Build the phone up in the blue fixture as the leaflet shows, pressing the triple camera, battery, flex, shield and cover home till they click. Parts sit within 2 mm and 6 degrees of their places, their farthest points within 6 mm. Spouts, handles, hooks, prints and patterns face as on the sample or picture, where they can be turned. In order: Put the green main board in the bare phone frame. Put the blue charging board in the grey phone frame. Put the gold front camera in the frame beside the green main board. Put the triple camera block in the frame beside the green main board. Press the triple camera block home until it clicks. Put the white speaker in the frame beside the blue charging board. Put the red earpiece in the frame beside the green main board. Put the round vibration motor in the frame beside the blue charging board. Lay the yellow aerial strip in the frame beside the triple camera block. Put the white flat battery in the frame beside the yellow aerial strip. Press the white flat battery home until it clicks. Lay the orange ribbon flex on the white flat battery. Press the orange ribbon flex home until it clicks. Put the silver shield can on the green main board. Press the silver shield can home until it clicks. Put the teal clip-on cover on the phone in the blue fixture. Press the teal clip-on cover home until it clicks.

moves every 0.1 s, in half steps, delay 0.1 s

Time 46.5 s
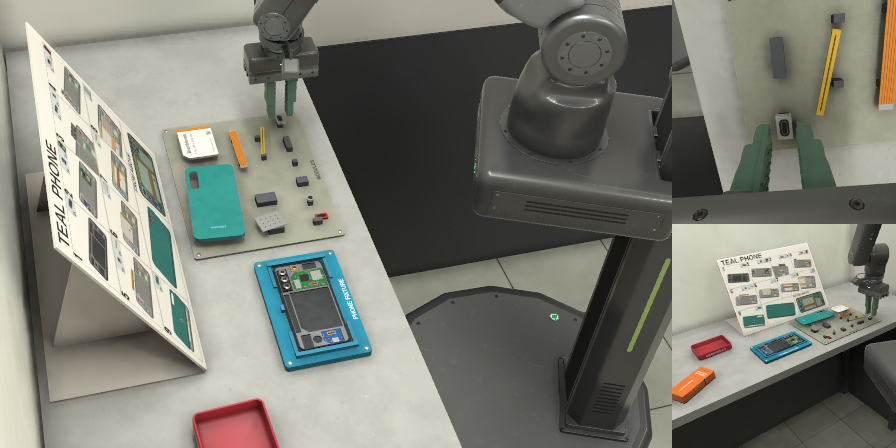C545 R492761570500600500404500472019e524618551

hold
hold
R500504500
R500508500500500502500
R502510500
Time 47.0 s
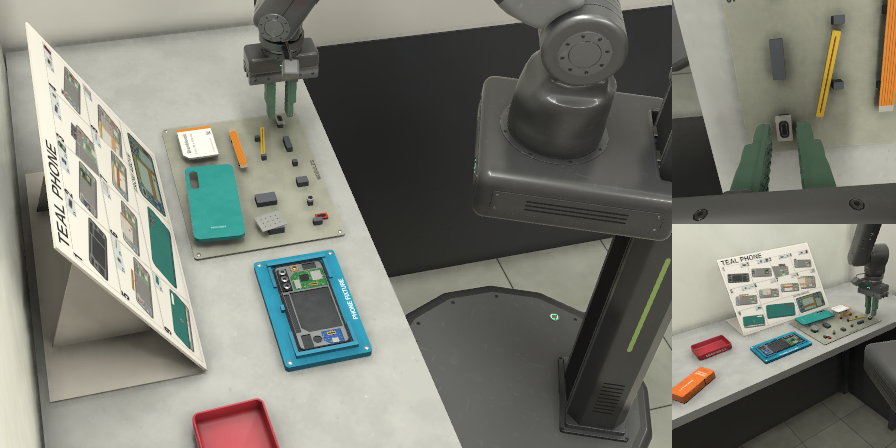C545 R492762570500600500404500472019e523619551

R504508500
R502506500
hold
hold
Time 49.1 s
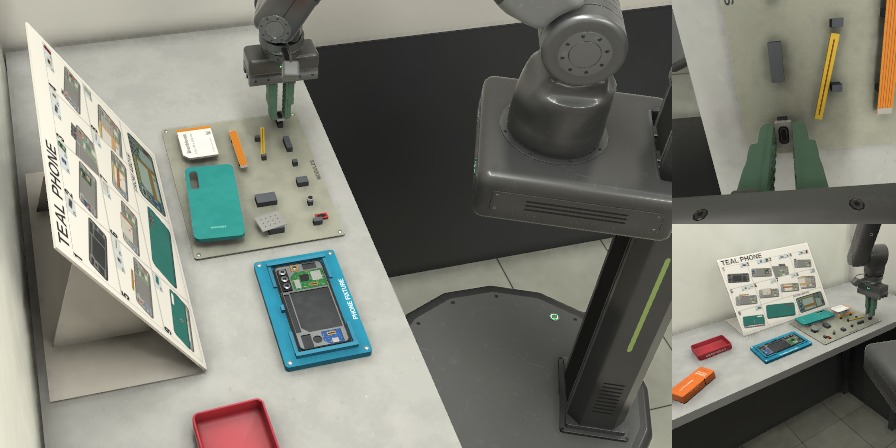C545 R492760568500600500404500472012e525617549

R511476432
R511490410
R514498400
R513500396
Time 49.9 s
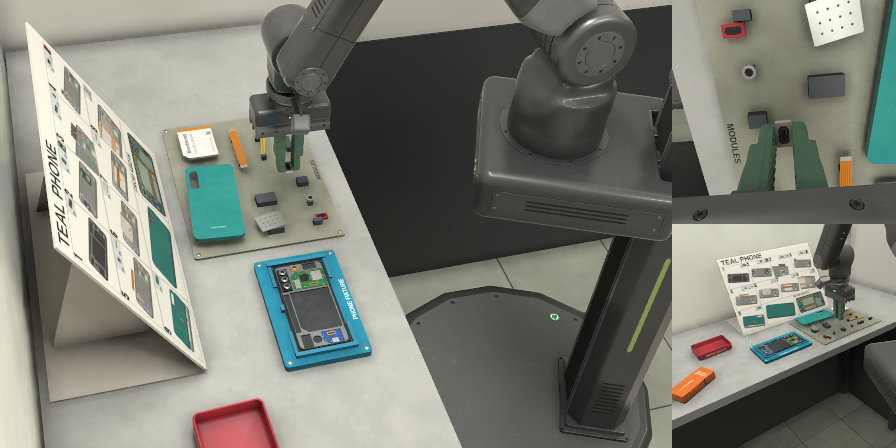C545 R497757527500600500404500472012e533613522

R515500396
R515498396
R515498396
R513498396
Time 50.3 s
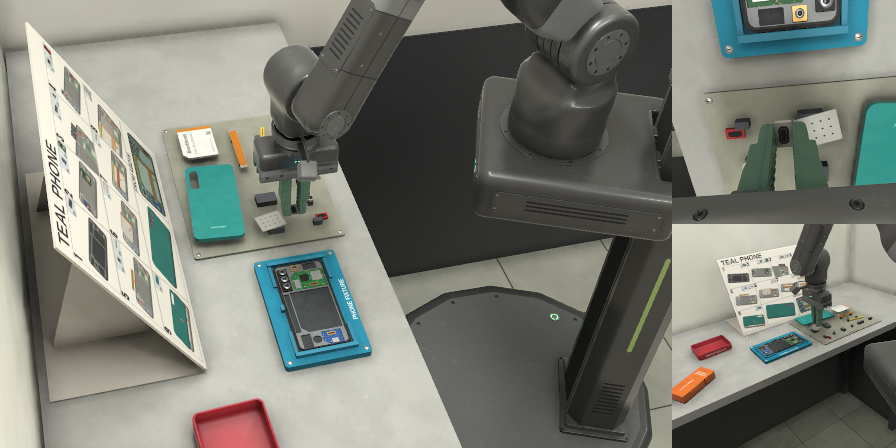C545 R500757503500600500404500472012e538614507

R514498398
R514500398
R515500396
R515498396
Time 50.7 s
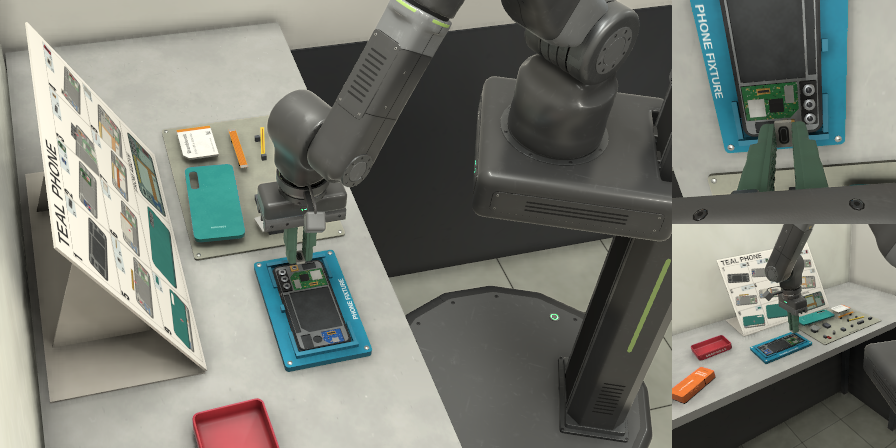C545 R503757480500600500404500472012e544617495

R514498400
R512500404
R510504421
R510510443
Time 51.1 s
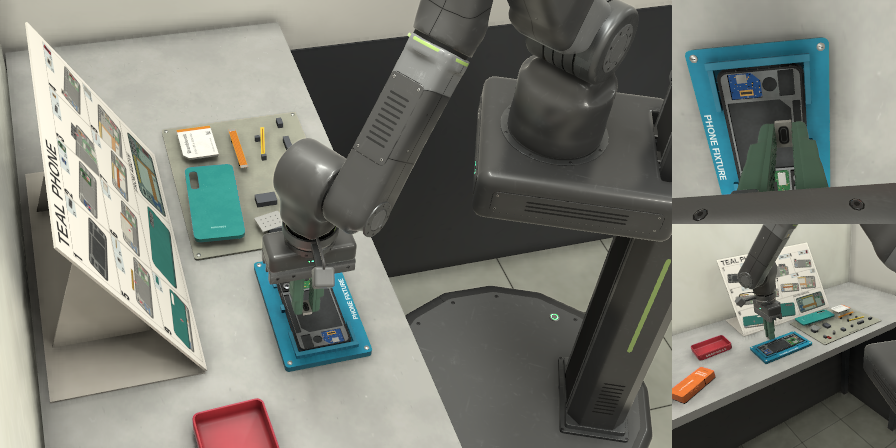C545 R505758459500600500404500472012e548621485

R505516469
R503522490
R500520498
R500512502
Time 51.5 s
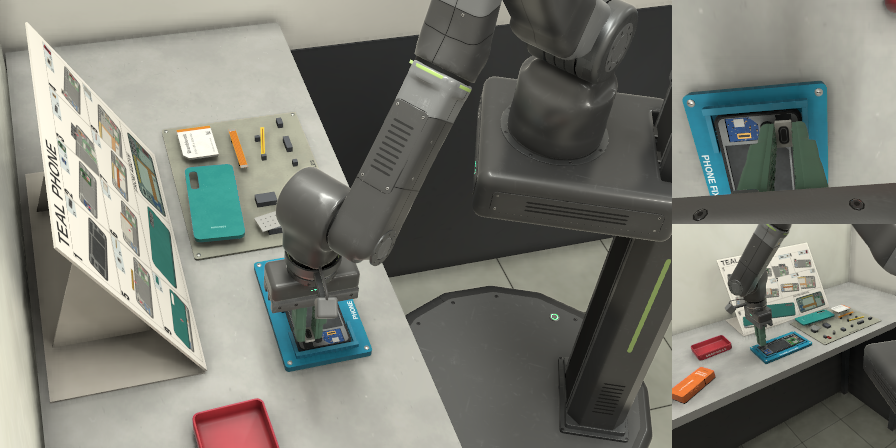C545 R506762455500600500404500472012e548625481

hold
hold
hold
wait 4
R500502504
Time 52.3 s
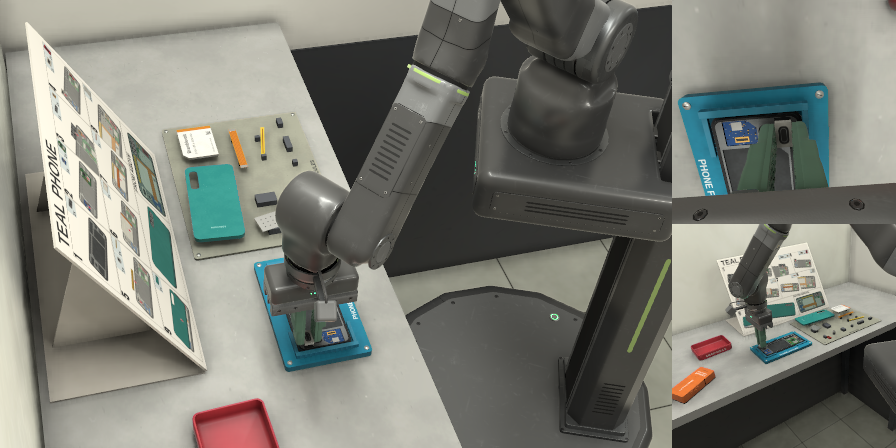C545 R506763455500600500404500472012e547625481

R500506504500498500500
R502506502
R502504500
R502504502
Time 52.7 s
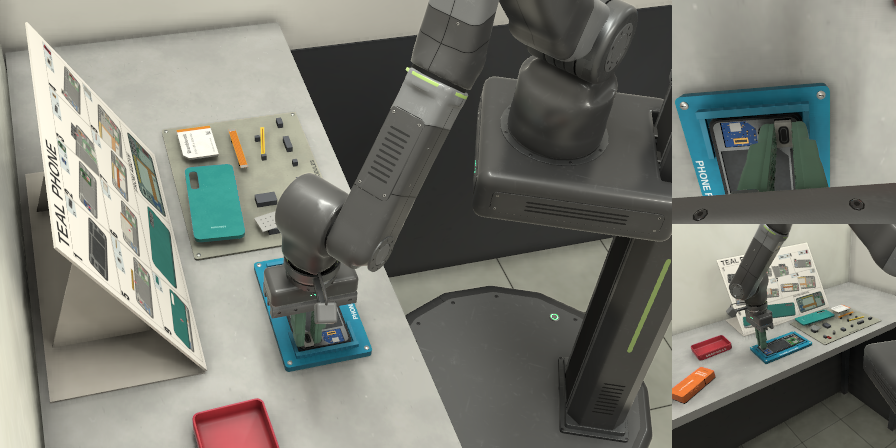C545 R506764455500600500404500471012e547626480

hold
hold
hold
R500500502500500500505
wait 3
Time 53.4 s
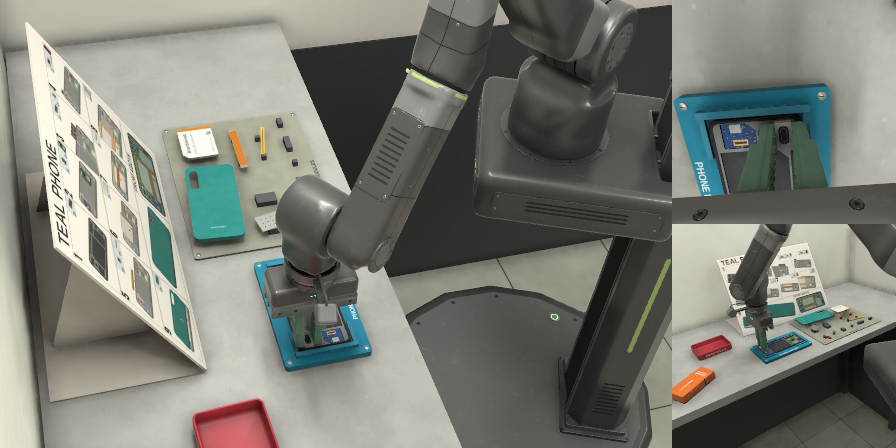C545 R506764455500600500404500471012e547626480

hold
hold
R500498500
R500492500
R500488502
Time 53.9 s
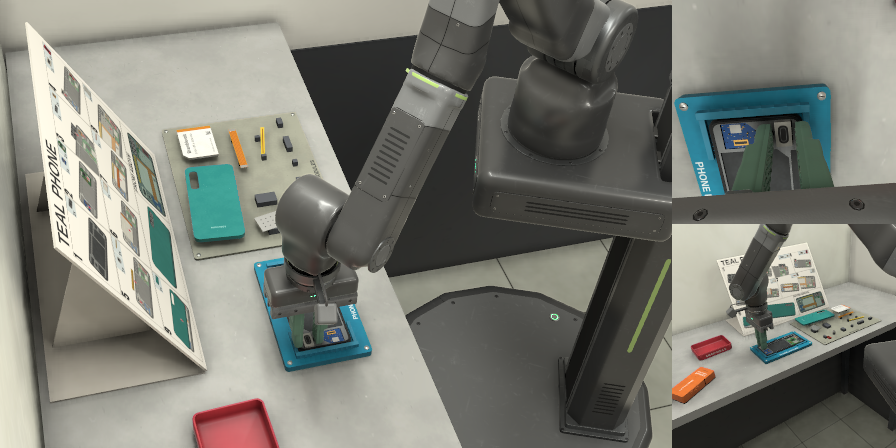C545 R506764455500600500404500471017e547626480

R502488502
hold
hold
hold
R500490504500500500507
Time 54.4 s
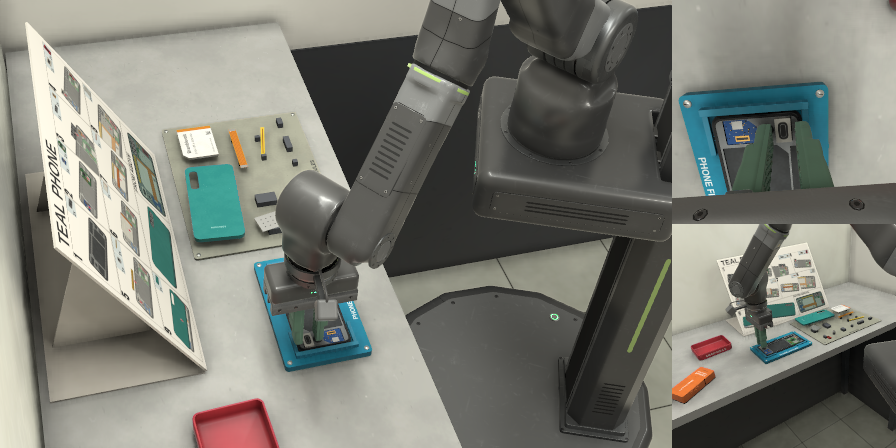C545 R506762455500600500404500471017e548625481

R501480508
R502476524
R504478542
R505486564
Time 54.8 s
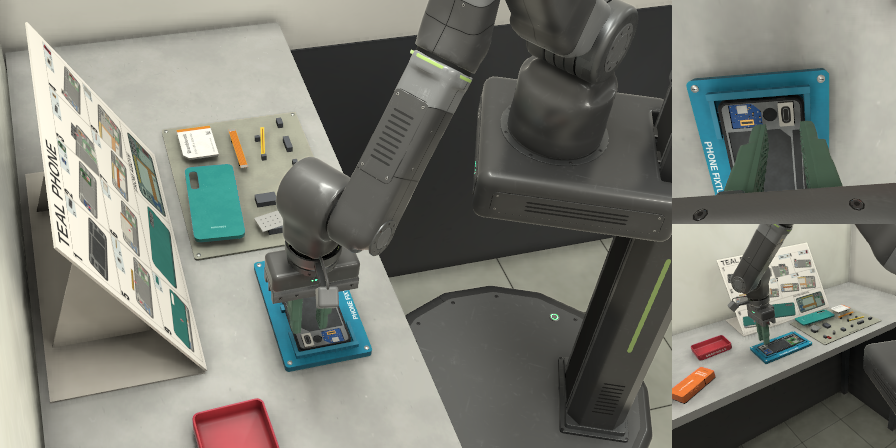C545 R506759458500600500404500471024e548622483

R504496582
R505498592
R508498596
R508498596
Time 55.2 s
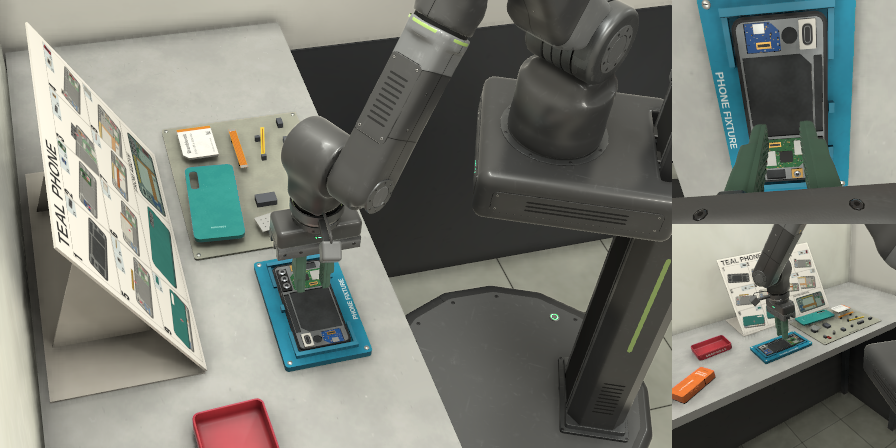C545 R507758479500600500404500471024e546616494

R508500594
R508500594
R506498594
R506498594
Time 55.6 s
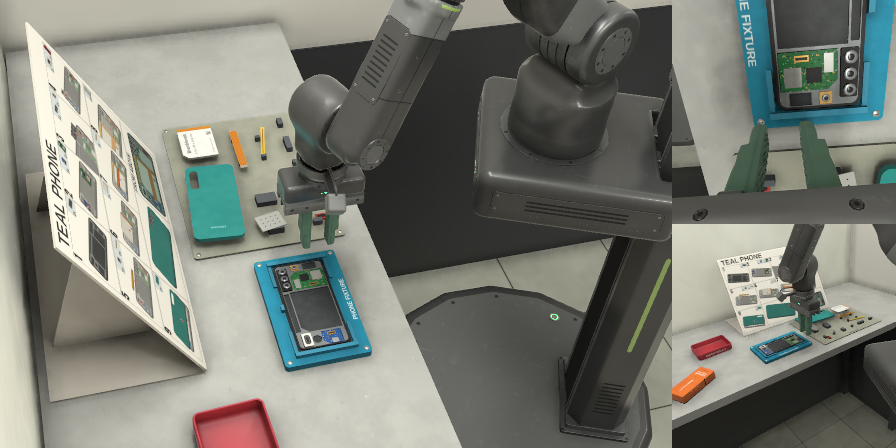C545 R509758500500600500404500471024e542613504

R507500590
R506502576
R506504558
R503510532
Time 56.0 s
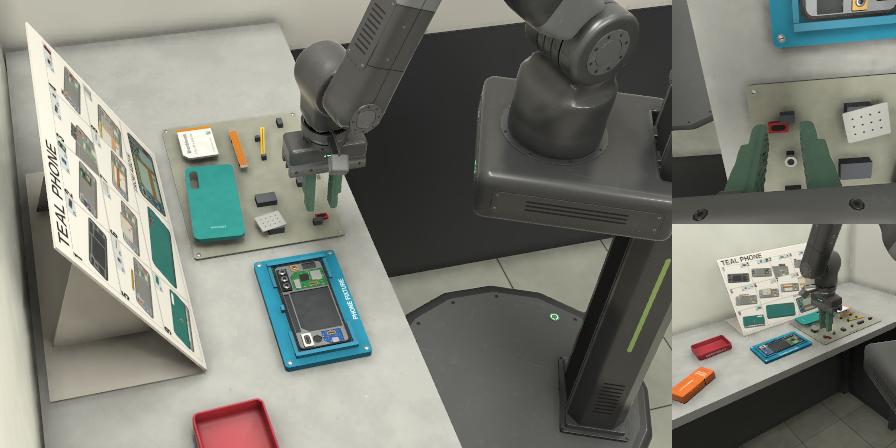C545 R510758516500600499404500471024e539612513

R503516514
R500516504
R500510502
hold
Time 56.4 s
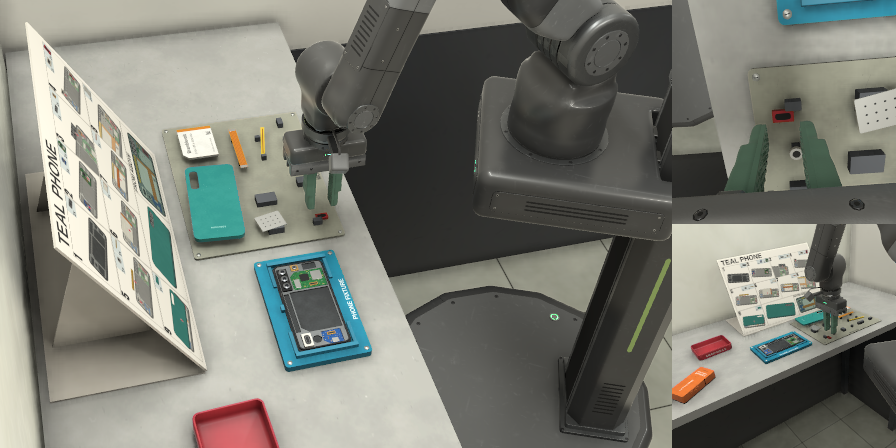C545 R510761518500600500404500471024e536614513

hold
hold
R502504500
R502512500
R502516502
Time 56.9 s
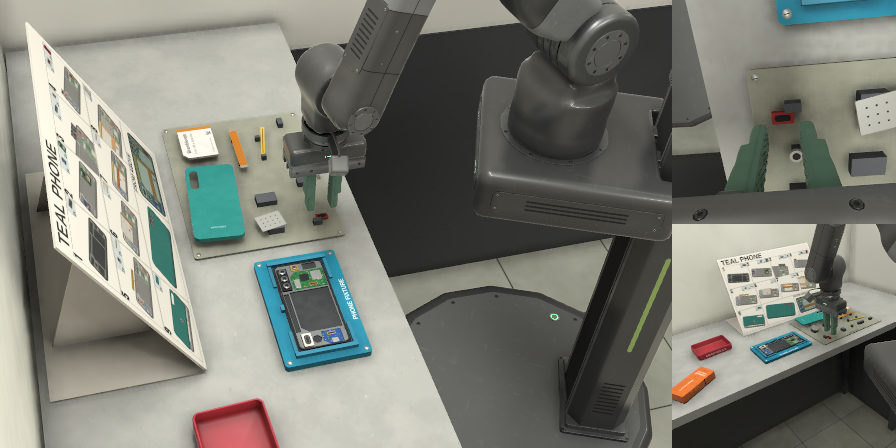C545 R510763518500600500404500471024e534615512

R502516502
R502512502
R502510500
R502506502
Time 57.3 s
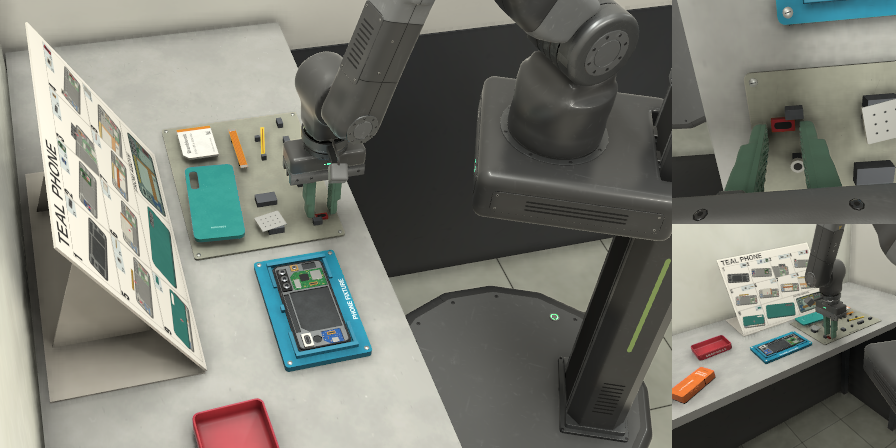C545 R510766518500600500404500471024e532618511

R502502502
hold
hold
R502500500500500500497
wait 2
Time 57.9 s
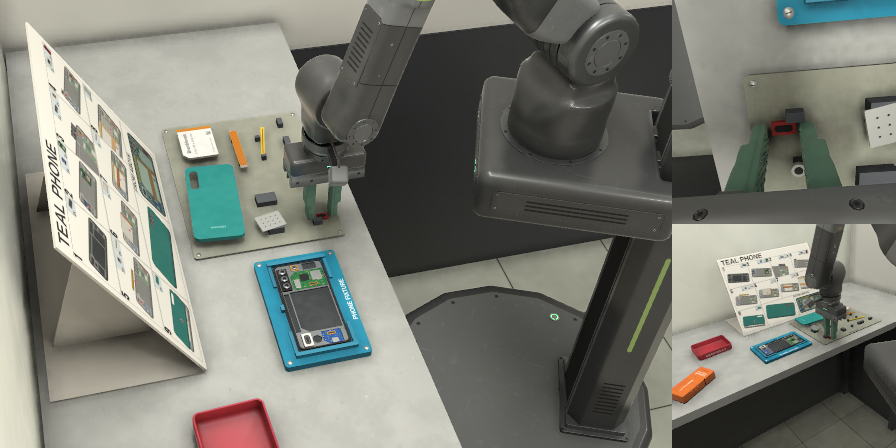C545 R510767518500600500404500471023e532618510

R500498502500500500497
R500498502500500500497
R502498502
R502498502500500500497
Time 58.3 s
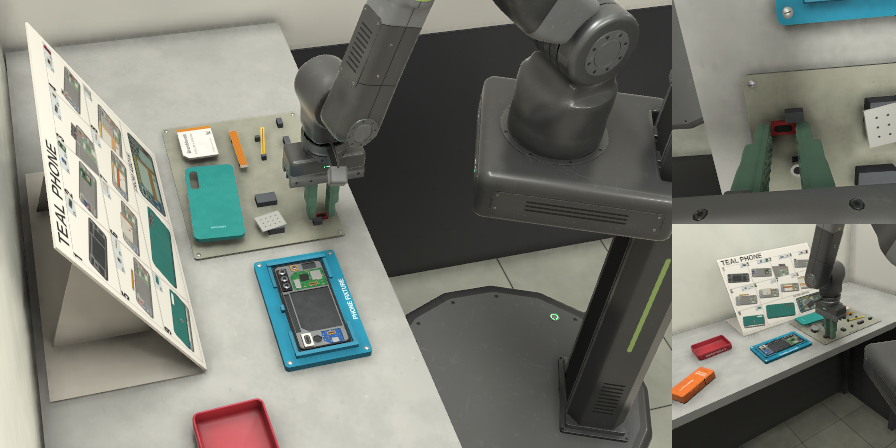C545 R510766518500600500404500471019e532618510

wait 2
R502500500500500502497
hold
R502498502
hold
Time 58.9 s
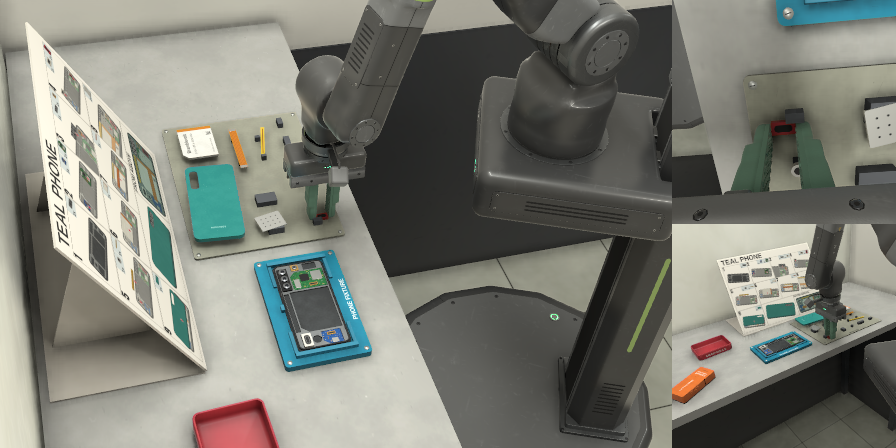C545 R510766518499600500404500471018e532618510

R502494502
R502484502
R502470498
R499458494
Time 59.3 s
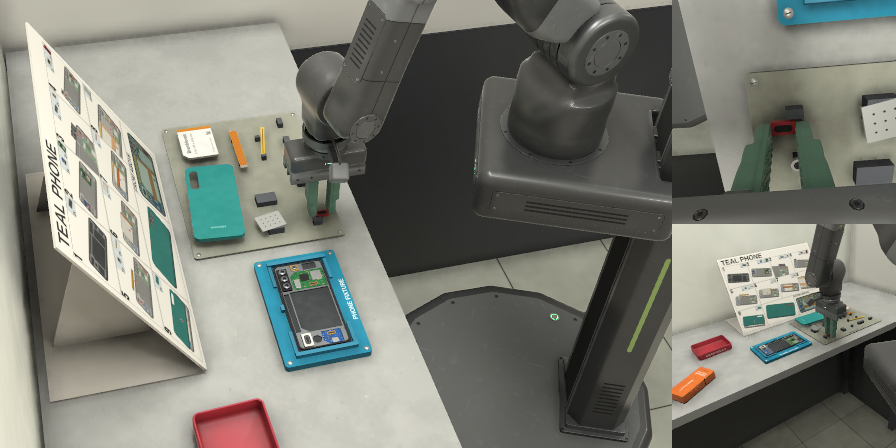C545 R510763517499600500404500471018e535615511

R498462476
R493478448
R488490425500502498500
R486496407
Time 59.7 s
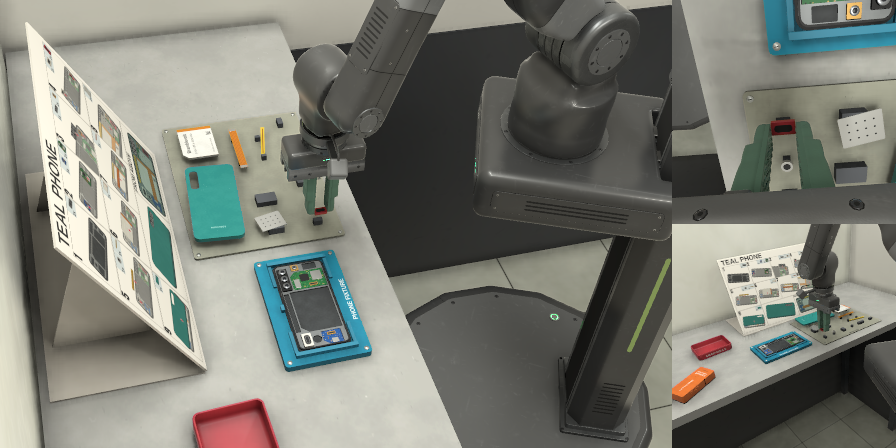C545 R508757507500600501404500472018e541612508

R487502411498500500500
R491506431
R493512456
R498520480
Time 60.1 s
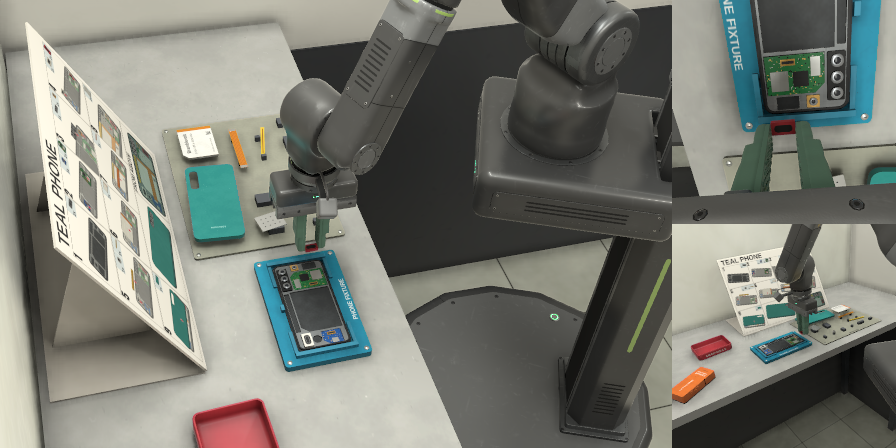C545 R506758492500600500404500472018e542615501

R499520494
R500512500
R502506502
R502502502
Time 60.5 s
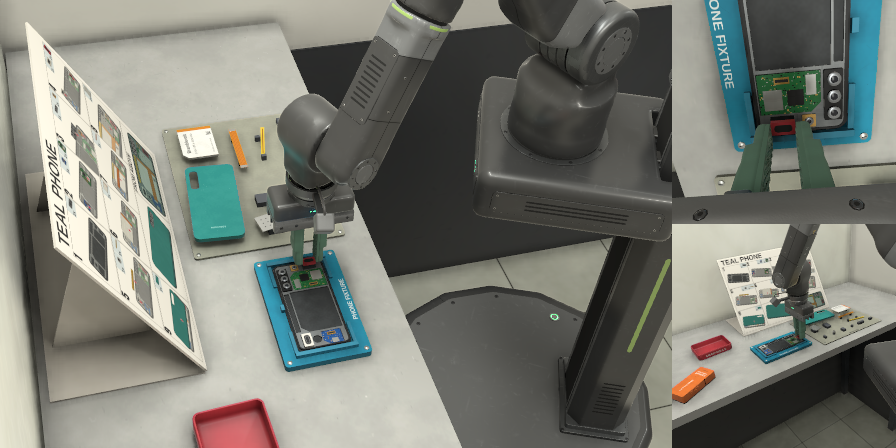C545 R505762490500600500404500472018e540618497

hold
hold
R500500502
R500504502
R502504502
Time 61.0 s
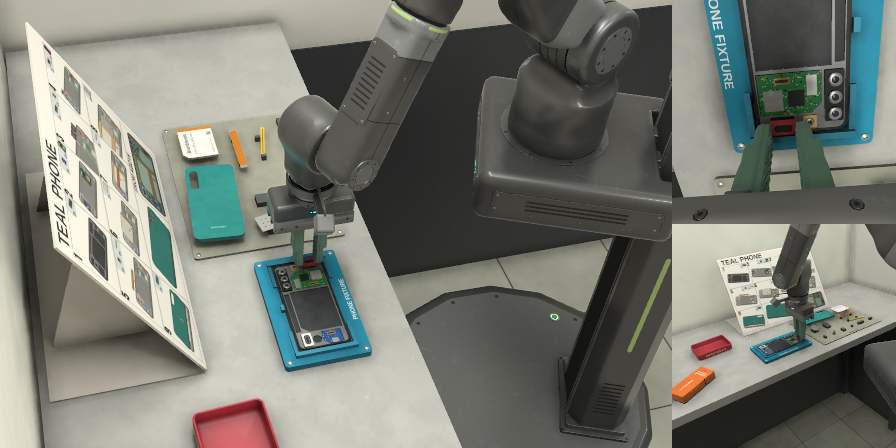C545 R505763490500600500404500472018e539619497

R502504502
hold
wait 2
R502500502500500500504
hold
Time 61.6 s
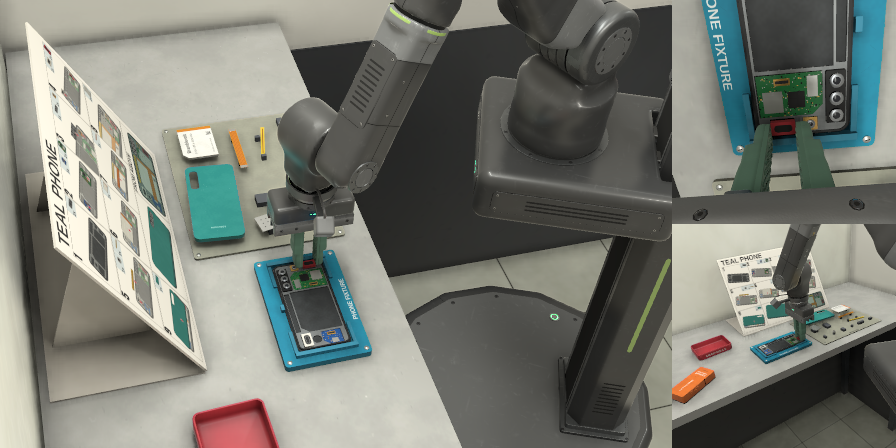C545 R505764490500600500404500472018e539619497

hold
hold
R500498500
R500494500
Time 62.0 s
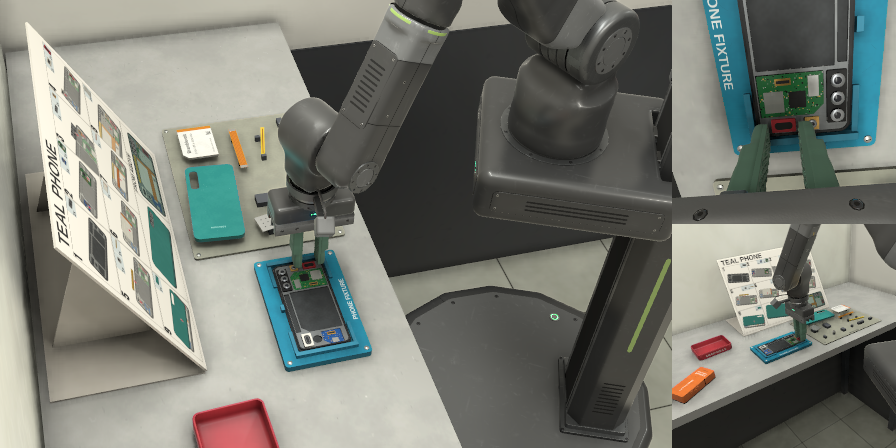C545 R505764490500600500404500472022e539619497

R502490502
R502490502
hold
hold
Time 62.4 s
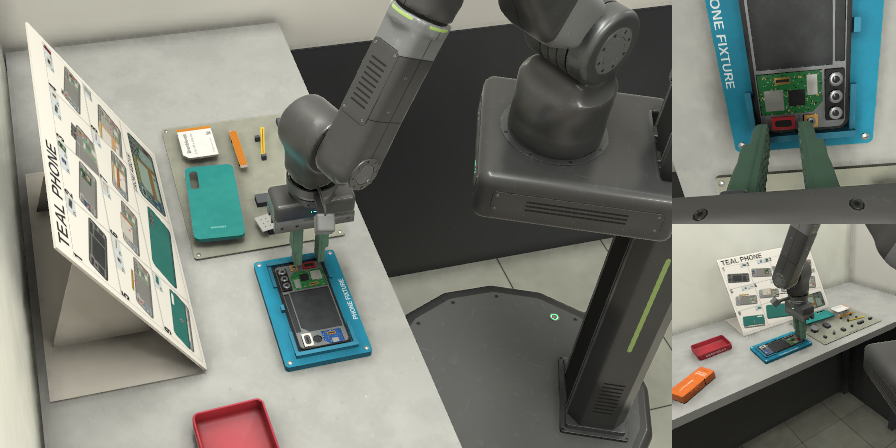C545 R505762490500600500404500472022e540618497

hold
R500490504500498500496
R501482508500494500500
R502478524500484500500
R505478544500474500500
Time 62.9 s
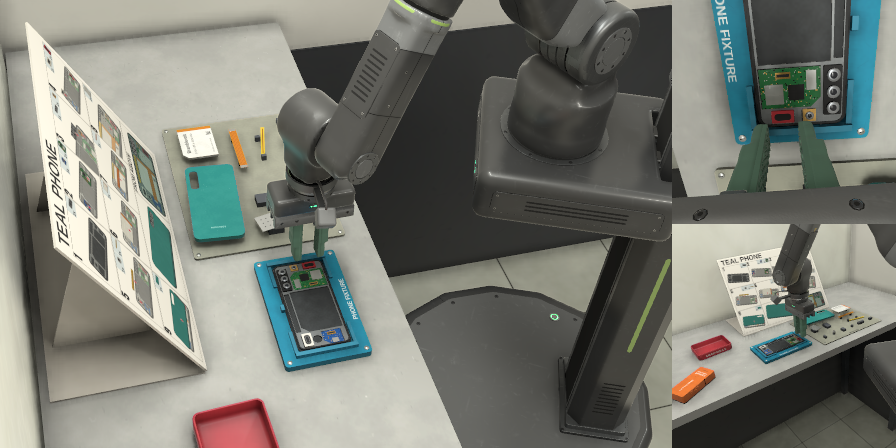C545 R505760492500600500405500468022e541617499

R505486568500468500500
R505494586500464500500
R503498592500464500500
R503500590500464500500
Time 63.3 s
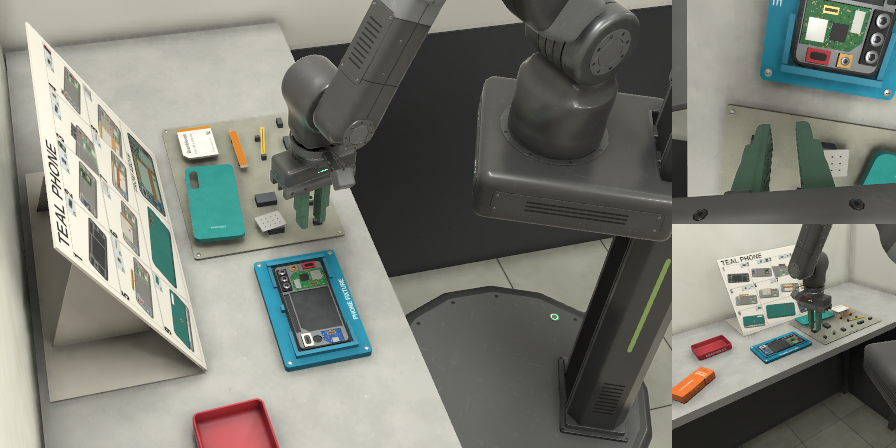C545 R506757510500600499418500443018e539612510

R504502578500464502500
R504504558502468502500
R503510534502478500500
R501516514500490500500
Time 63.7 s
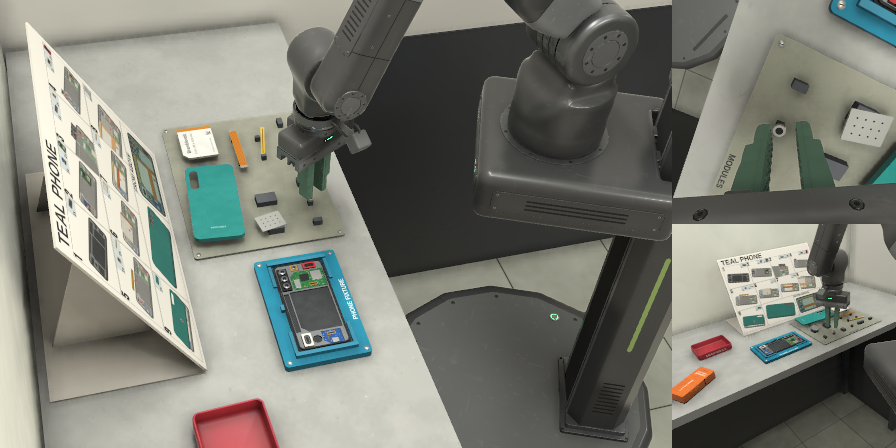C545 R506759522500600500433500426018e535613517

R502516504500496500500
R502510500
hold
hold
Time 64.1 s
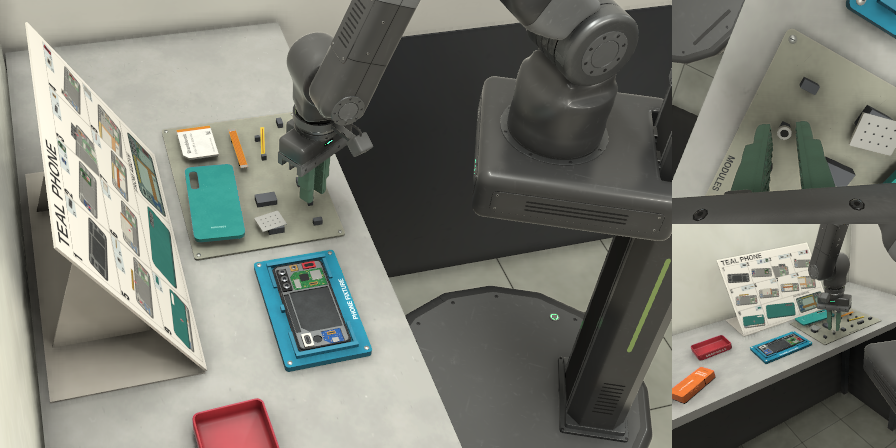C545 R506761523500600500435500424018e533614516

hold
R502504502500504500500
R502508502500506500500
R500510502
R500508502500502500500
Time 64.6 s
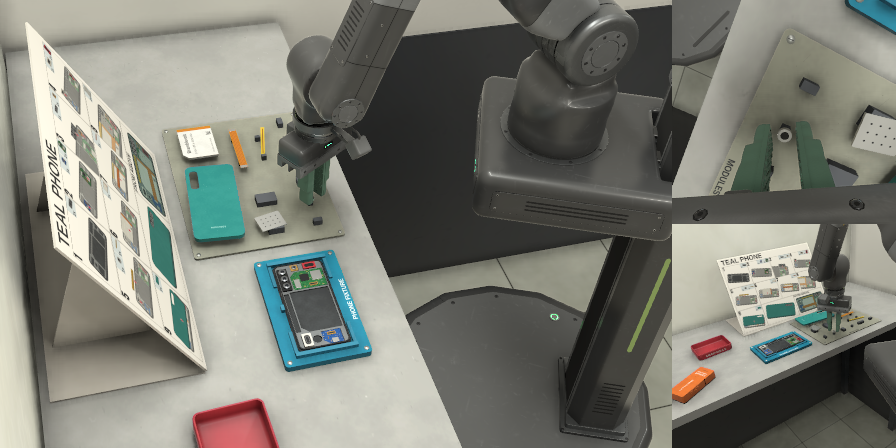C545 R506763523500600500433500426018e532616516

R502504500
R502502500
hold
hold
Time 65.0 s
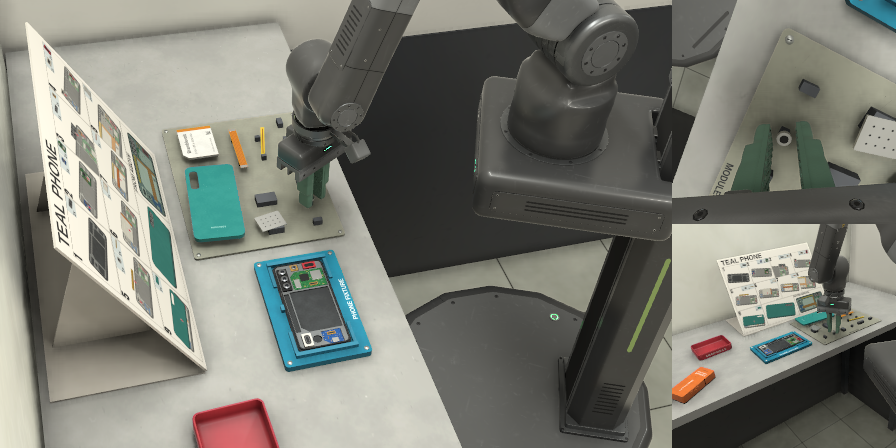C545 R506764523500600500432500427018e531616516

hold
R502498502500500500497
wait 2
R502500500500500502497
R502500500500500502497
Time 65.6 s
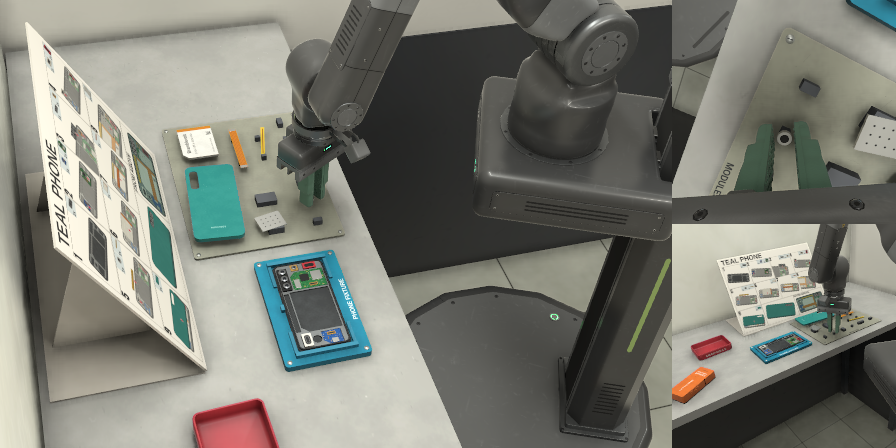C545 R506764523500600500432500427013e531616516

R502498502500500500497
R502498502500500500497
hold
R502498500500500500497
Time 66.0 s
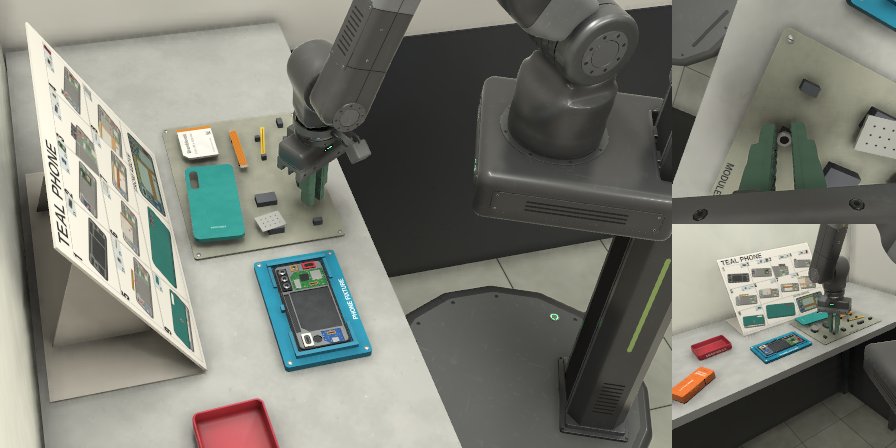C545 R507764523500600500432500427011e531616515

R500498502
hold
hold
hold
R502490500
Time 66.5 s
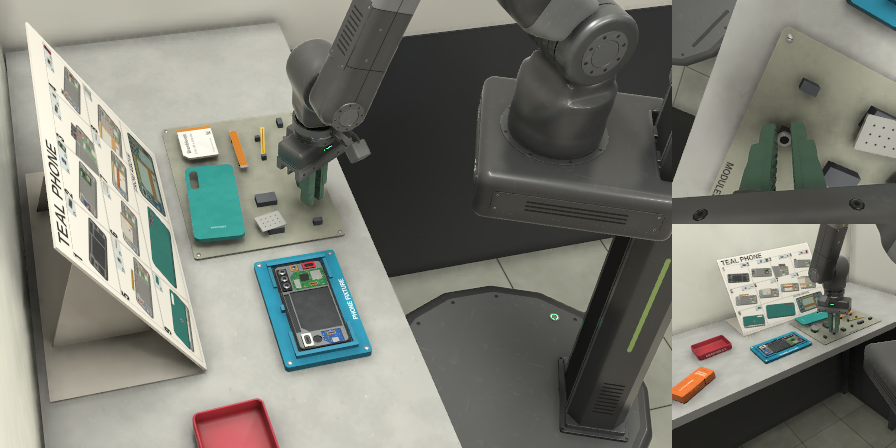C545 R506764523500600500432500427011e531616516

R504478496500496500500
R504468483498486500500
R505464469498478500500
R505476447498472500500
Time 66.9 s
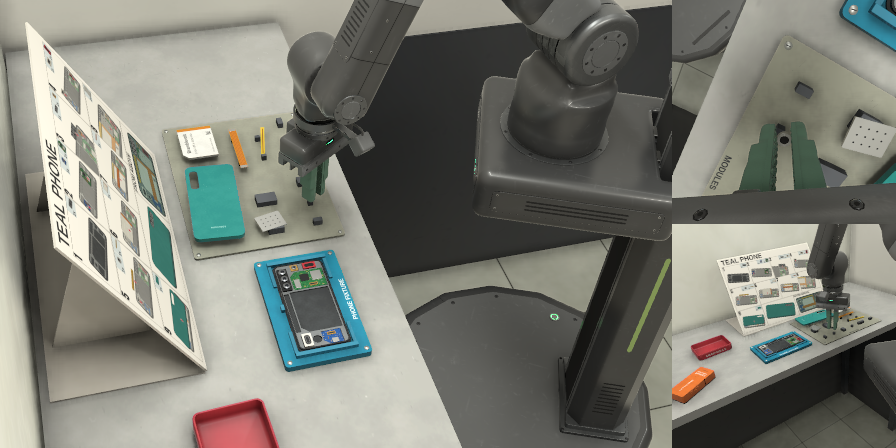C545 R507759520500600499437499422011e535613516

R505490427498466500500
R505498417498466500500
R507498415498466500500
R507498415498466500500
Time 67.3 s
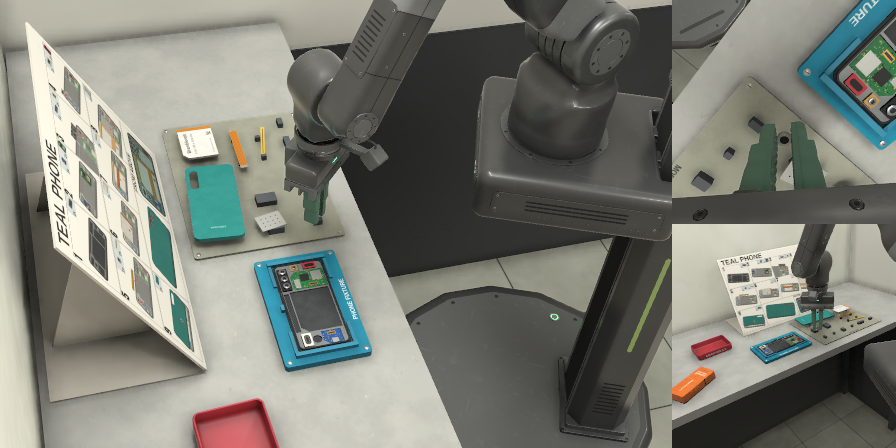C545 R508757502500600498462498408011e542612506

R505498413498466500500
R507500415496466500500
R507500415496466500500
R505498415498466500500
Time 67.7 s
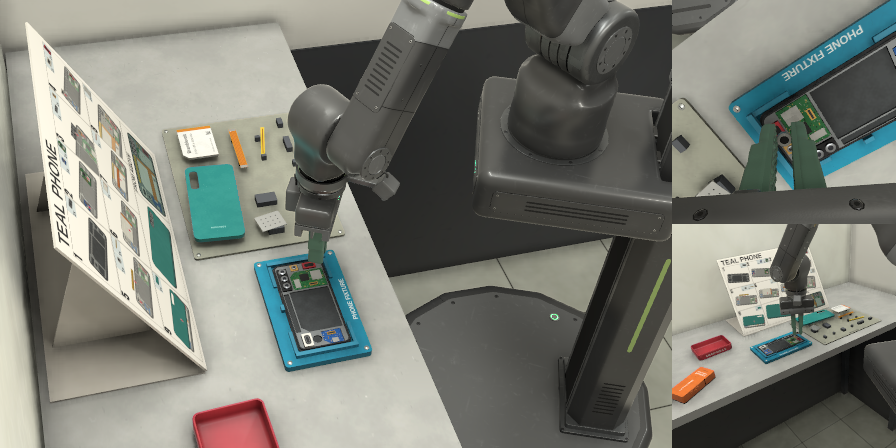C545 R509757485500600497484497401011e545614499

R505498415498466500500
R507500417496466500500
R506500421496468500500
R505504435498468500500
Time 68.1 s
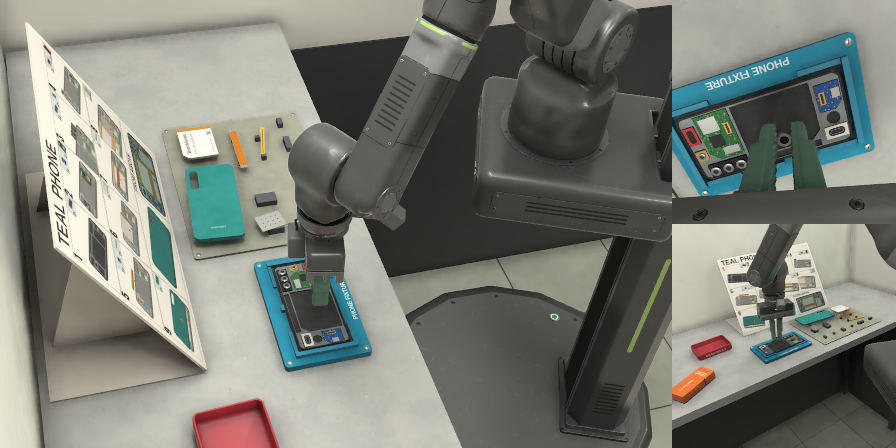C545 R510757463501600496513496401011e550618488

R503510451498472500500
R503516474498482500500
R501522492498490500500
R500518500
